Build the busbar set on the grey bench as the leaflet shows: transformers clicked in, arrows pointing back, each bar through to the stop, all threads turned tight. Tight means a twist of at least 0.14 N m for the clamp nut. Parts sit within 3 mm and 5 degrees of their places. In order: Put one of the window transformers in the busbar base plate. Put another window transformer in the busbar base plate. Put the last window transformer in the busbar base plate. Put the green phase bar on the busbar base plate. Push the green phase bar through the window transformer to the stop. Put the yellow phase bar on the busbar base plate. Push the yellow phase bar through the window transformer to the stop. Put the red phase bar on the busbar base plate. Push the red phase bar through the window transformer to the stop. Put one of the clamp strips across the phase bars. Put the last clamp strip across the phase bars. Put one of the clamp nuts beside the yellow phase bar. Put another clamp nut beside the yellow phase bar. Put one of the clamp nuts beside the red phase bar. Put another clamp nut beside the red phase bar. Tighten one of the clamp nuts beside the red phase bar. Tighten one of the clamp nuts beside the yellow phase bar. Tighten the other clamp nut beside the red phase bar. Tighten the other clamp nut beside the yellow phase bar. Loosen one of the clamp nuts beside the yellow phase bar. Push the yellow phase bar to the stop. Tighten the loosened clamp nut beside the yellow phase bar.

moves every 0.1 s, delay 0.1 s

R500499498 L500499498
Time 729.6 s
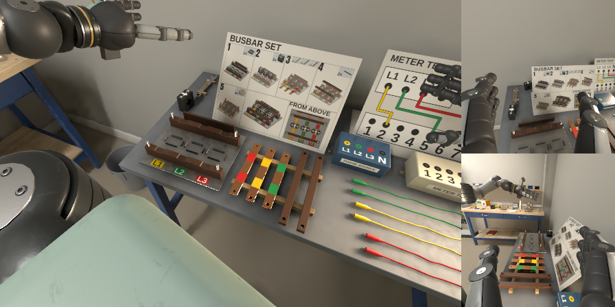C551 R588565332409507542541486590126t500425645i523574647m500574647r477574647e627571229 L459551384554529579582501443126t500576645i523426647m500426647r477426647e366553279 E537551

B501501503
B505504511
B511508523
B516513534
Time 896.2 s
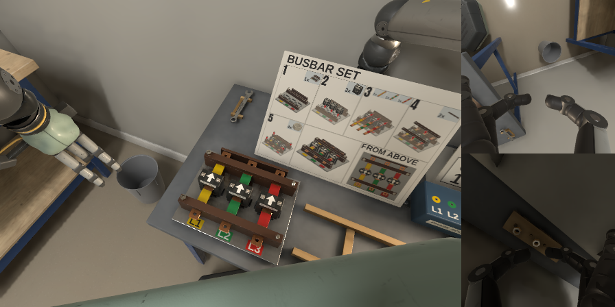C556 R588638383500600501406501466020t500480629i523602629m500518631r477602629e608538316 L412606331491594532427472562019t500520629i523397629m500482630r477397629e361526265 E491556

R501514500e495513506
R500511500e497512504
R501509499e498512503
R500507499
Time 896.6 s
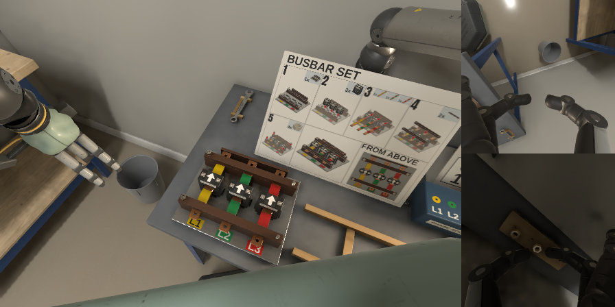C556 R589643384500600500407500463020t500480629i523602629m500518631r477602629e607541317 L412606331491594532427472562019t500520629i523397629m500482630r477397629e361526265 E491556

R500504499
hold
hold
hold
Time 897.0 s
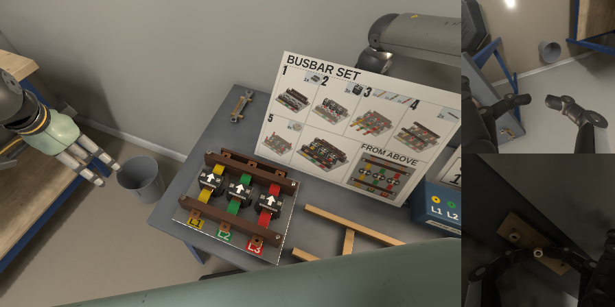C556 R589646384500600500407500463020t500480629i523602629m500518631r477602629e607544318 L412606331491594532427472562019t500520629i523397629m500482630r477397629e361526265 E491556

Rt500504501m500496500
Rt500505501m500495500
Rt500505500m500495500
Rt500504500m500495500
Rt500504500m500495500
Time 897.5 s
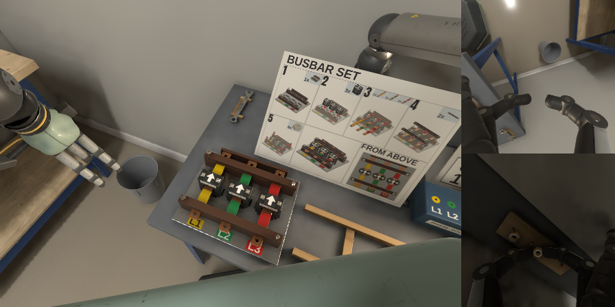C556 R589646384500600500407500463011t500484629i523602629m500513631r477602629e607544318 L412606331491594532427472562019t500520629i523397629m500482630r477397629e361526265 E491556

Rt500499499m500499499
Rt500500498i500499501m500497497r500499501
Rt500502497i500494505m500495496r500494505
Rm500496498
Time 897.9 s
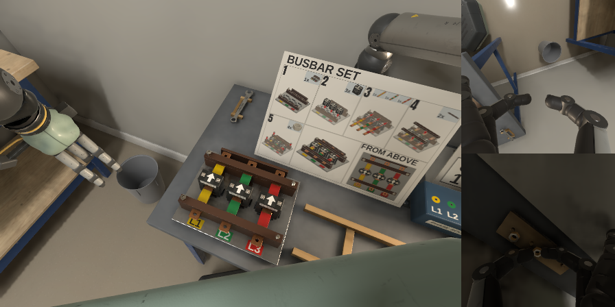C556 R589646384500600500407500463008t500485629i523602630m500511630r477602630e607544318 L412606331491594532427472562019t500520629i523397629m500482630r477397629e361526265 E491556

Rt500503499i500494505m500496499r500494505
R499494499500501500500i500494505r500494505
R498484499500503500500i500493505m500495499r500493505
R492475501503514500500t500504499i500493505m500494498r500493505
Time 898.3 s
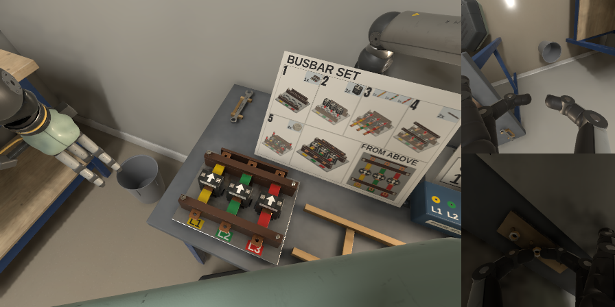C556 R589644384500600500407500464007t500485628i523594636m500510630r477594636e607543317 L412606331491594532427472562019t500520629i523397629m500482630r477397629e361526265 E491556

R483472505506530501500
R477471509506537502500i500495503m500494497r500495503
R473472514504535503500
R471477517501528503500
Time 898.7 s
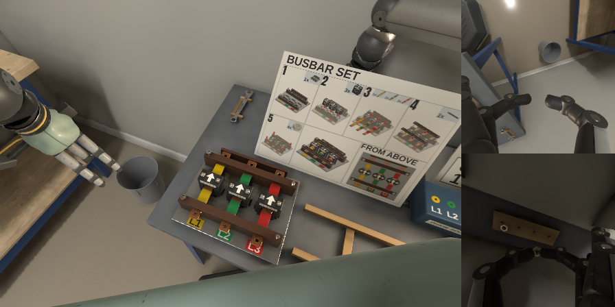C556 R581632388500600508400500506007t500485629i523587641m500510631r477587641e609541316 L412606331491594532427472562019t500520629i523397629m500482630r477397629e361526265 E491556

R469483518499520501500i500497502r500497502e466488521
R468488518498514500500e460486522
R468491516498509498500
R468496514498506497500
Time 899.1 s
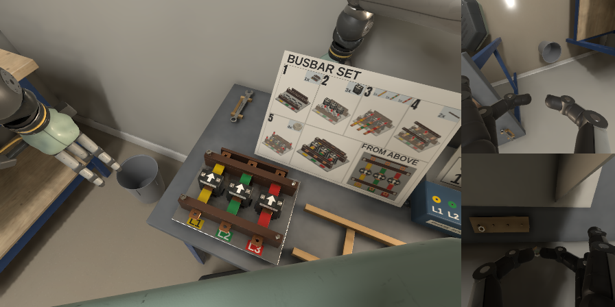C556 R568625396501600507406499534007t500485629i523584643m500510631r477584643e597536323 L412606331491594532427472562019t500520629i523397629m500482630r477397629e361526265 E491556

R467499513499504497500e453499519
R466501512499503496500i500501499r500501499e450498516
R466501512500502496500
R466503512500501496500
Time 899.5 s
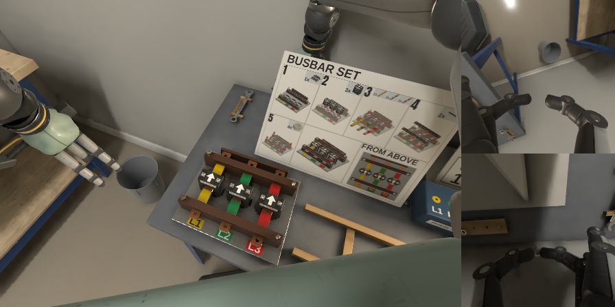C556 R552626403507600504408505540007t500485629i523584643m500510631r477584643e573535332 L412606331491594532426472562019t500520629i523397629m500482630r477397629e361526265 E491556

R465505512501499496500i500498501r500498501
R463505509503496496500
R460503506505491496500
R459498498504485497500
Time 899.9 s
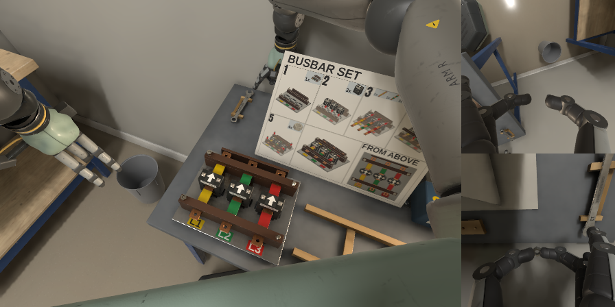C556 R538627407513599507407509536007t500485629i523583643m500510631r477583643e558539335 L412606331491594532426472562019t500520629i523397629m500482630r477397629e362526265 E491556

R459493488503479498500
R461489478503475499500
R465488471502473500500e512479496
R468487466501472501500e513478495
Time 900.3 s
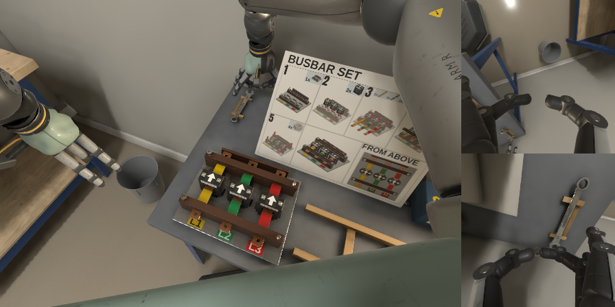C556 R520625402512598516401511505007t500485629i523582643m500510631r477582643e555534334 L412606331491594532426472562019t500520629i523397629m500482630r477397629e362526265 E491556

R472488462501472501500
R473489457501469500500
R475489452501465499500
R479490448501460498500
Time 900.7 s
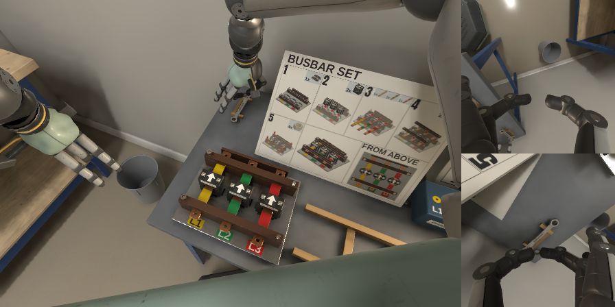C556 R507620385504598521409512461007t500485629i523582644m500510631r477582644e562525332 L412606331491594532426472562019t500520629i523397629m500482630r477397629e361526265 E491556

R484491446500455496500
R489491446499453495500
R494493448499453494500
R499494451500452493500
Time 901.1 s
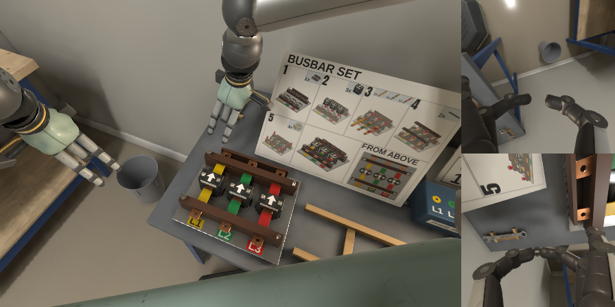C556 R500616360495598521462517409007t500485629i523582644m500510631r477582644e570516328 L412606331491594532426472562019t500520629i523397629m500482630r477397629e361526265 E491556

R505495455500452492500
R511497459499452492500e510488492
R516499462498452492500e512489492
R521500466498452492500e515492492
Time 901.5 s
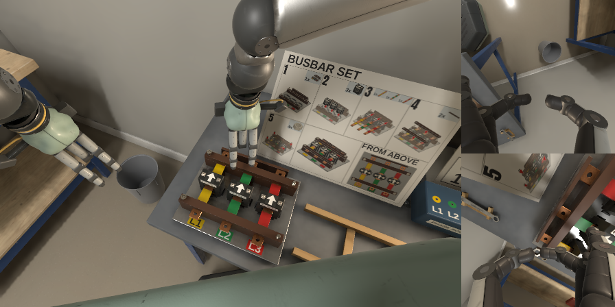C556 R502615344494598516526518405007t500485629i523582644m500510631r477582644e573512325 L412606331491594532426472562019t500520629i523397629m500482630r477397629e361526265 E491556

R525501468498452492500e517493491
R529503471498452493500e520494490
R532505474497452494500e522497490
R535507477497451494500
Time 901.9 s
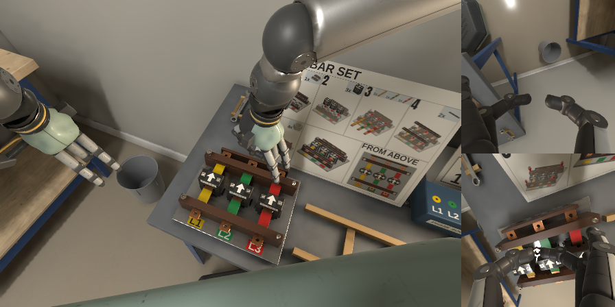C556 R514616331496599509584509446007t500485629i523582644m500510631r477582644e580508321 L412606331491594532426472562019t500520629i523397629m500482630r477397629e361526265 E491556

R537510481497452495500
R540513484497452496500e533516492
R541516487497454497500e538527493
R534518490498463498500e531527495
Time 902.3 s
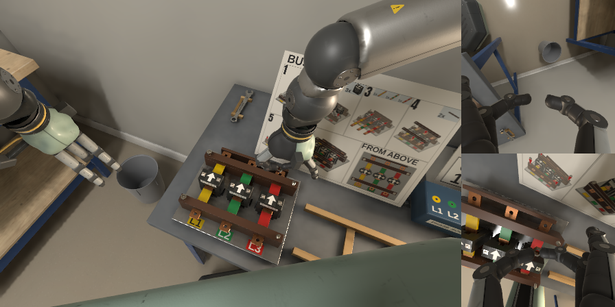C556 R530621323499600502599501514007t500485629i523582644m500510631r477582644e593511317 L412606331491594532426472562019t500520629i523397629m500482630r477397629e361526265 E491556

R522516494499477499500e518522498
R511511497499489499500e508515501
Re501508502
R500500499500499500500
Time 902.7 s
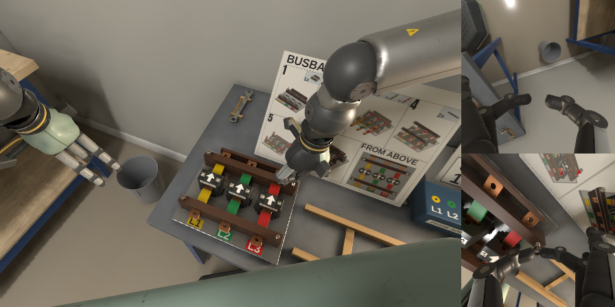C556 R538627321500600499590501543007t500485629i523582644m500510631r477582644e603521315 L412606331491594532427472562019t500520629i523397629m500482630r477397629e361526265 E491556

hold
hold
R501501499
R501503499
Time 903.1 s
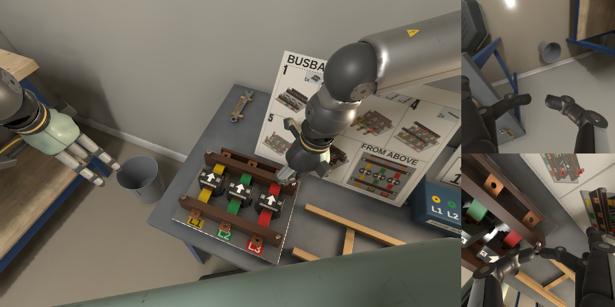C556 R538627321500600500590501544007t500485629i523582644m500510631r477582644e604522315 L412606331491594532427472562019t500520629i523397629m500482630r477397629e361526265 E491556

R501504498
R501504498
R501504498
R501504499
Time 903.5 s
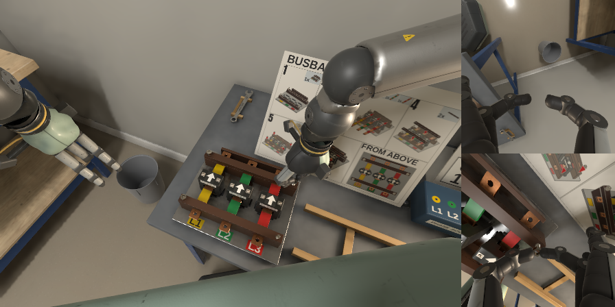C556 R538629320500600500590501544007t500485629i523582644m500510631r477582644e604523315 L412606331491594532426472562019t500520629i523397629m500482630r477397629e361526265 E491556

R500504499
R500499499
hold
Rt500505497i500498500r500498500
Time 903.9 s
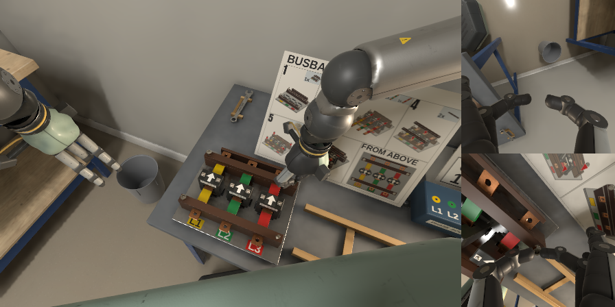C556 R538630320500600500590501544007t500485629i523582644m500510631r477582644e604524316 L412606331491594532427472562019t500520629i523397629m500482630r477397629e361526265 E491556

hold
Ri500498501r500498501
Ri500497501r500497501
hold
R501498499t500503498i500501500m500496498r500501500
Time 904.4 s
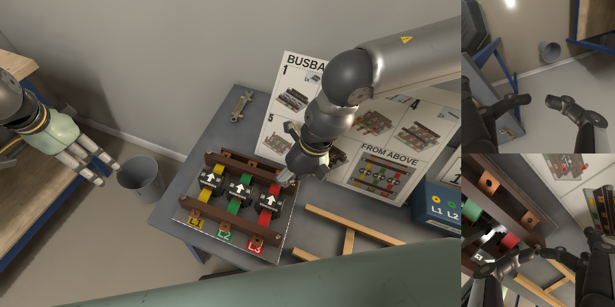C556 R538630320500600500590501544007t500485629i523578645m500510631r477578645e604523316 L412606331491594532427472562019t500520629i523397629m500482630r477397629e361526265 E491556

Ri500506497m500497499r500506497
Ri500508496r500508496
Ri500508496r500508496
R501501499i500506496r500506496
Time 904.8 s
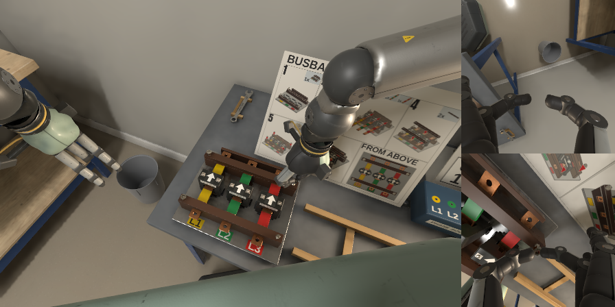C556 R538629320500600500590501544007t500486629i523584642m500510631r477584642e604523315 L412606331491594532427472562019t500520629i523397629m500482630r477397629e361526265 E491556

R501502499
R500502499t500502499i500503498r500503498
R500502499
R500503499
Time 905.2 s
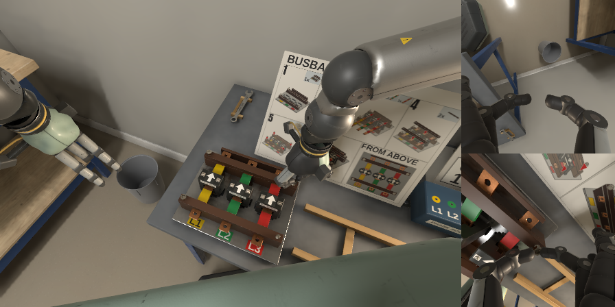C556 R538630320499600500590501544007t500486629i523589639m500510631r477589639e604524316 L412606331491594532426472562019t500520629i523397629m500482630r477397629e361526265 E491556

R501503499
R501499499
hold
hold
hold
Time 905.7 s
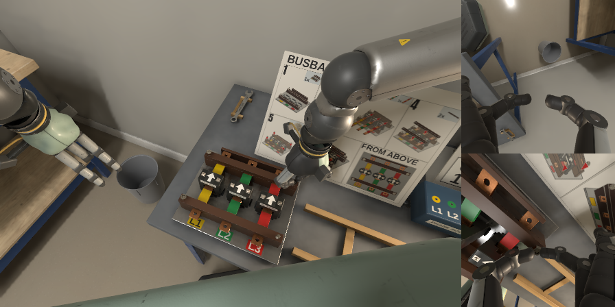C556 R538631320500600500590501544007t500485629i523590638m500510631r477590638e604524316 L412606331491594532426472562019t500520629i523397629m500482630r477397629e361526265 E491556

Rt500503498i500499501m500497498r500499501
hold
R501499499500501500500t500504498m500496498
R501500499500506499500t500506497i500496502m500493496r500496502
R501500499501514499500i500495503m500492495r500495503
R501500499500529499500t500507496i500494504m500491495r500494504
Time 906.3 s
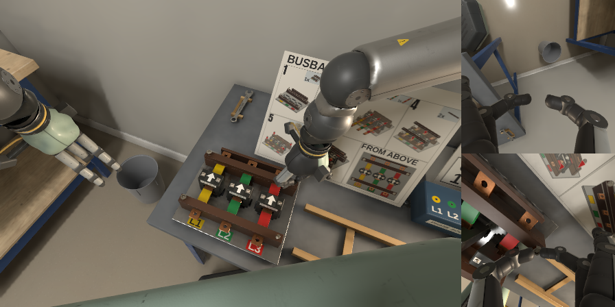C556 R538631320500600500593500538007t500485629i523588640m500510631r477588640e603524316 L412606331491594532426472562019t500520629i523397629m500482630r477397629e361526265 E491556

R502500499500543500500i500493504m500490494r500493504
R502500498500550500500t500508495i500495502m500489493r500495502e502502500
R502500498500551500500t500509495i500498501m500488493r500498501
R501500499500552500500i500498501m500487492r500498501
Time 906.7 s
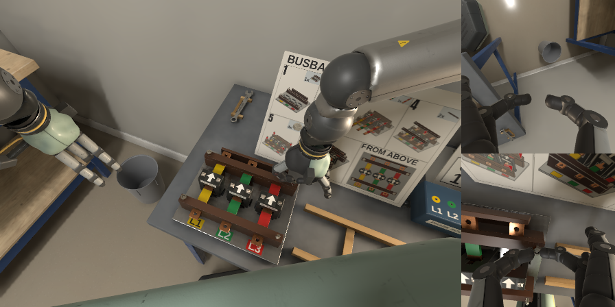C556 R539631320501600500597500475007t500485629i523580644m500510631r477580644e604525316 L412606331491594532426472562019t500520629i523397629m500482630r477397629e361526265 E491556

R501500499499552500500i500497501r500497501e501502500
R502500499499551500500i500498501r500498501
R501500499500551500500i500498501r500498500
R501500499500551500500e500502500
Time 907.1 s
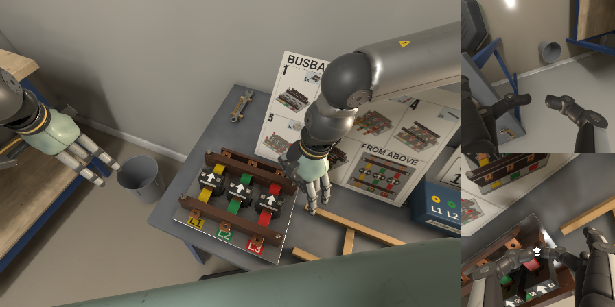C556 R539631320500600499552499415007t500486629i523579645m500510631r477579645e605526316 L412606331491594532426472562019t500520629i523397629m500482630r477397629e361526266 E491556

R501500499500548500500
R502500499500531500500
hold
R502500499499502500500
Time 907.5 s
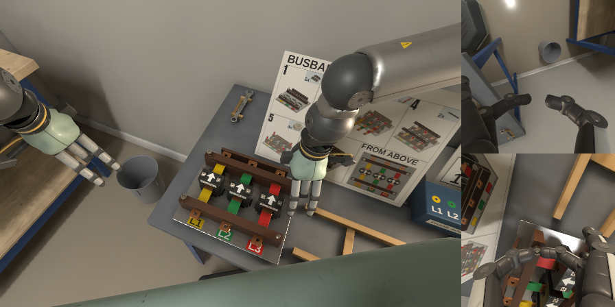C556 R539631319500600500499500400007t500486629i523578645m500510631r477577645e605527316 L412606331491594532426472562019t500520629i523397629m500482630r477397629e361526266 E491556

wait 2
Rt500507496m500490494
Rt500502499m500496498
R502499499t500499500m500501500
R502497499
R499489500501500500500t500498500
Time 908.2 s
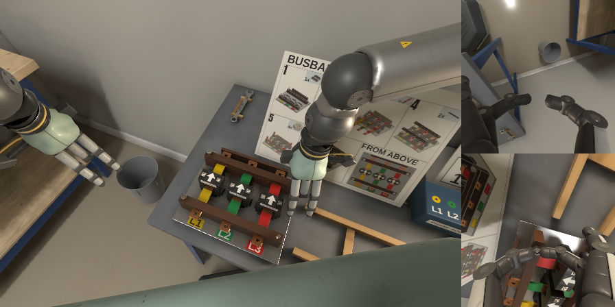C556 R539631319500600499498499400007t500486629i523578645m500510631r477577645e605527316 L412606331491594532426472562019t500520629i523397629m500482630r477397629e361526265 E491556

R493480502501502500500t500497500i500507496m500504500r500507497
R478476510503508501500t500494500i500514492m500507500r500516492
R464477518504514501500t500495500i500517490r500515492e468479513
R455480526505519502500t500498500i500513491r500515490
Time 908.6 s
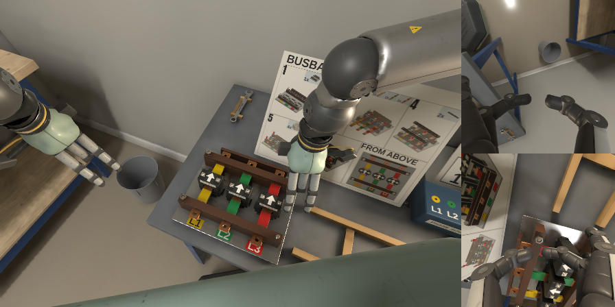C556 R534624322499600502493501400013t500483629i523584642m500514631r477584642e602523316 L412606331491594532427472562019t500520629i523397629m500482630r477397629e361526266 E491556

R453483533506522503500i500511492r500511492
R456489539506523504500i500508494r500508494
R462494544506524505500i500506495m500501499r500504496
R470498549506525505500e471504512
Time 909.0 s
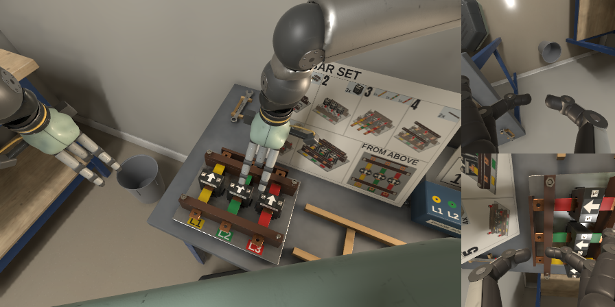C556 R513617338497599511458509410019t500480629i523601630m500518631r477601630e582518325 L412606331491594532426472562019t500520629i523397629m500482630r477397629e362526265 E491556

R477501553505526505500r500502498e473506511
R487503555504525504500r500502498e477510510
R496505554503524502500i500503498e480511509
R503506552502523502500r500504496e482512508
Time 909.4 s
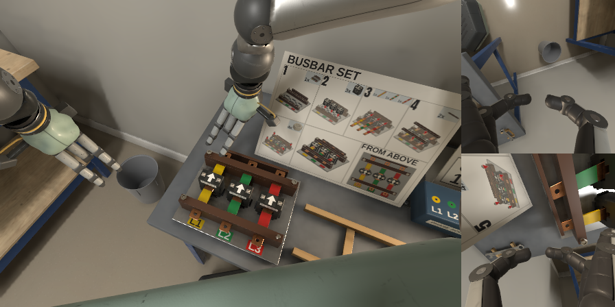C556 R504617359497598518430511429020t500481629i523599632m500518630r477599632e574520328 L412606331491594532426472562019t500520629i523397629m500482630r477397629e362526265 E491556

R508506548502523501500i500504497r500504496
R514507546501524501500i500502498
R518508545500525500500
R522508543500527500500i500501499
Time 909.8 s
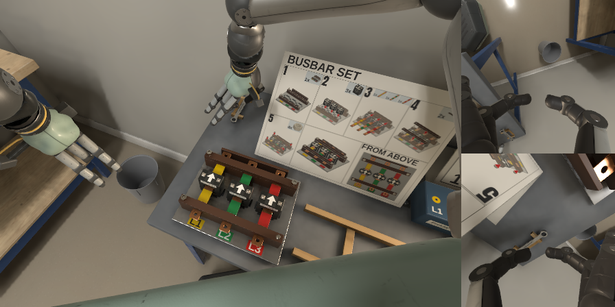C556 R507620380502598519410510458020t500481629i523602629m500518630r477599633e566525331 L412606331491594532426472562019t500520629i523397629m500482630r477397629e361526265 E491556

R523508540501527500500
R528509535501527500500
R532509531500527500500
R536509527501526501500
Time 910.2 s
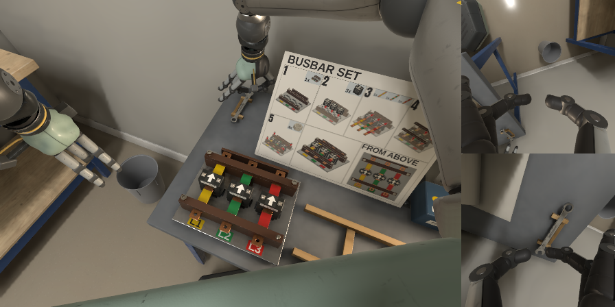C556 R517624398510598516401510498020t500481629i523601630m500518630r477599633e559532334 L412606331491594532426472562019t500520629i523397629m500482630r477397629e362526265 E491556

R539509522501524503500
R543507514500520503500
R543502505499514502500e516504499
R543497496499508502500e527495497
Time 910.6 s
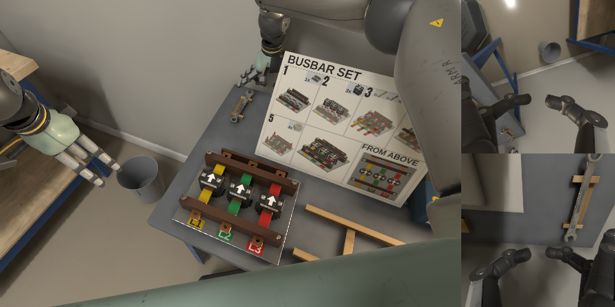C556 R533628407512599512406507532020t500481629i523601630m500518630r477599633e559539335 L412606331491594532426472562019t500520629i523397629m500482630r477397629e361526265 E491556

R539492490499502503500e535493495
R537491487499499503500
R536491487499498503500
R534493487499497503500
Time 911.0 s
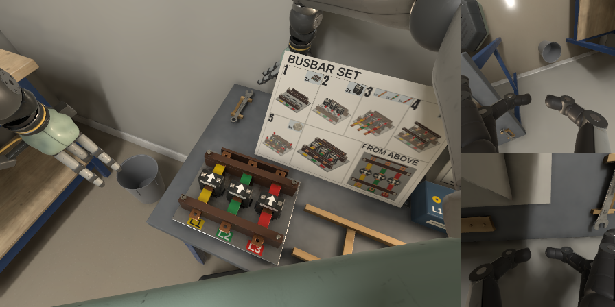C556 R550626405509599510408504538020t500481629i523601630m500518630r477599633e574536332 L412606331491594532427472562019t500520629i523397629m500482630r477397629e361526265 E491556

R534495486500497503500
R533500484501498503500
R532504482501498503500
R532509480501497502500
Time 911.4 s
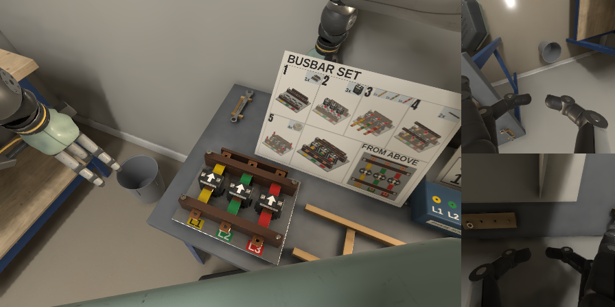C556 R564624399504599510406500535020t500481629i523601630m500518630r477599633e592534326 L412606331491594532427472562019t500520629i523397629m500482630r477397629e361526265 E491556

R532512479501496501500
R533514479499492499500e525504484
R535514479498487499500e521502485
R535513480497480499500
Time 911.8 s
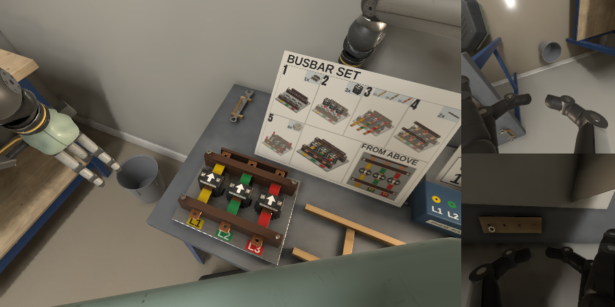C556 R578629390502599511404499528020t500481629i523601630m500518630r477599633e606536318 L412606331491594532427472562019t500520629i523397629m500482630r477397629e361526265 E491556

R535512480496474498500
R532512483496472498500
R528511486496474498500e507508495
R519508491497481499500
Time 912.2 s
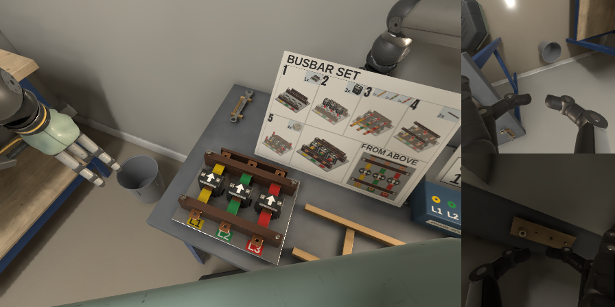C556 R593635383501600506400501492020t500481629i523602630m500518630r477599633e613537311 L412606331491594532427472562019t500520629i523397629m500482630r477397629e361526265 E491556

R509504495499489499500
R503501497500495499500
R501499498
hold
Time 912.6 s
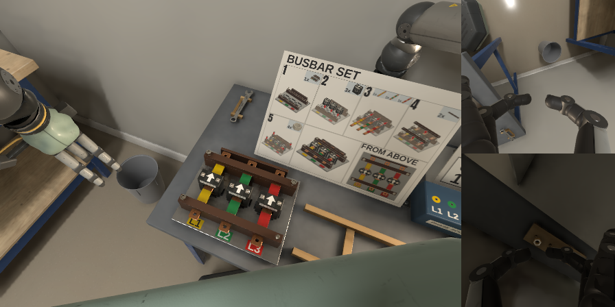C556 R599638380501600503404502473020t500481629i523602630m500518630r477599633e615539310 L412606331491594532427472562019t500520629i523397629m500482630r477397629e361526265 E491556

hold
R499506500499499501500
R499513501498497501500
R499514500
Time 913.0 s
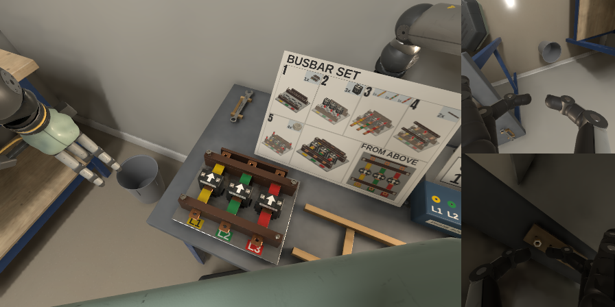C556 R599640380500600502404501472020t500481629i523602630m500518630r477599633e615540311 L412606331491594532427472562019t500520629i523397629m500482630r477397629e361526265 E491556

R499510499
R500508499
R500507499
R500504499
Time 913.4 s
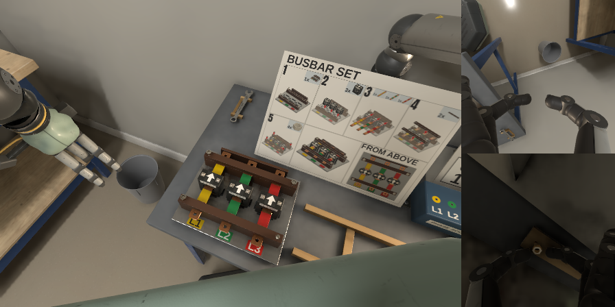C556 R599645380500600501405500470020t500481629i523602630m500518630r477599633e613542312 L412606331491594532427472562019t500520629i523397629m500482630r477397629e361526265 E491556

hold
hold
R500499498500499500500
hold
hold
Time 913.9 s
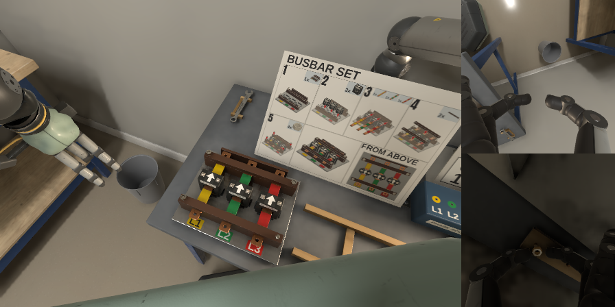C556 R599646380500600501405500470020t500481629i523602630m500518630r477599633e613543313 L412606331491594532427472562019t500520629i523397629m500482630r477397629e361526265 E491556

Rt500502500i500501499m500498500
Rt500505500m500495500
hold
Rt500504500m500495500
Rt500503500m500495500
